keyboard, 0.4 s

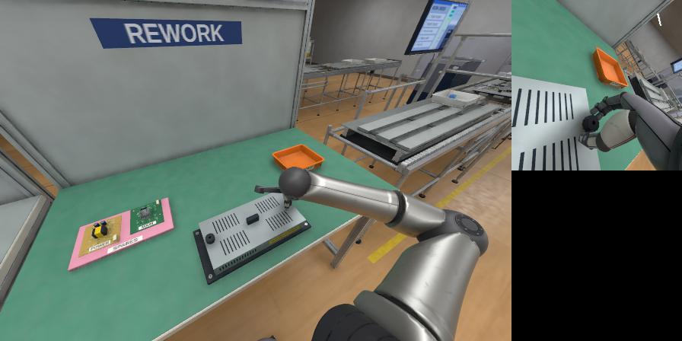R 108 440 374, 0 100 -1, 35 1 94, 34, tips 12 16 105, 19 63 105, 5 62 105, -8 34 55. Base. Camera 1306, 0 63 77, 100 0 0

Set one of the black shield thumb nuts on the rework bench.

> q1 x16 thumb 1 12 -2 index 0 -8 -1 middle 0 -7 -1 ring 0 0 -1
